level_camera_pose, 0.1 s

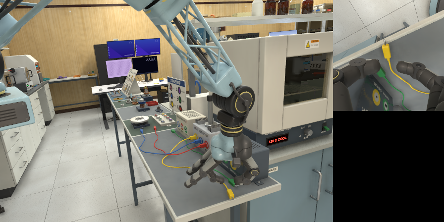R 160 414 606, -1 99 11, -99 -3 17, 27, tips 0 -26 158, 30 124 158, 0 24 160, -30 122 159. Camera 1308, -2 27 96, 100 8 0
R540603401499599511401497517027t500500500i500500500m500500500r500500500

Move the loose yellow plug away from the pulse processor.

R540607401497599510400497509027t500500499i500501499r500504496
